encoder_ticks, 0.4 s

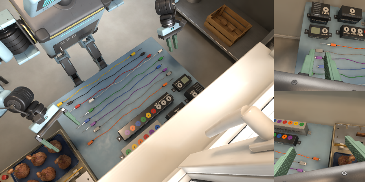R joints 138 78 -99 132 61 -57 41, 526 -303 250, 76 18 -63, 33 -93 13, 110. L joints 125 81 -87 134 70 -72 51, 473 333 197, 57 -6 -82, -10 -99 0, 22. Torso joints 376. Base. Camera 780 -191 991, -28 27 -92, 64 77 3
3613,2935,924,3550,2747,1399,2516,110,3469,2966,1057,3578,2848,1225,2630,22,376,0,0,2048

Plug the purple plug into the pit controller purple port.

3594,2957,923,3567,2822,1285,2606,110,3469,2966,1057,3578,2848,1225,2630,22,376,0,0,2048
